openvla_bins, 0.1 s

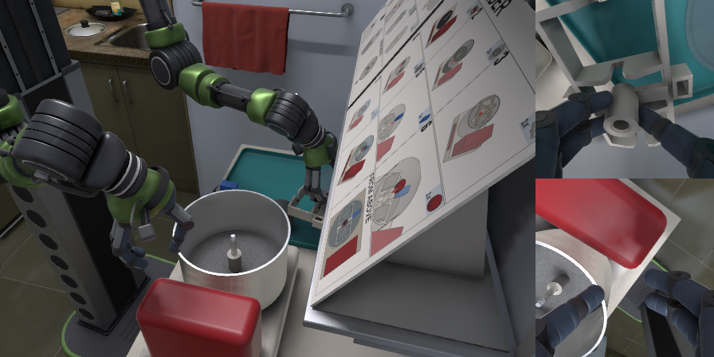R -174 113 610, 0 78 63, -91 25 -31, 35, tips 0 -27 145, 12 25 146, -12 25 146. L 145 42 919, 23 90 37, 78 -40 49, 18, tips 0 17 144, 12 -18 146, -12 -17 146. Base. Camera 1556, 0 -77 -63

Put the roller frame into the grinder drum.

128 128 128 128 128 128 71 128 128 128 128 128 128 128 128 128 120 119 117 129 139 136 5 128 128 128 128 128 128 128 128 128 128 128 128
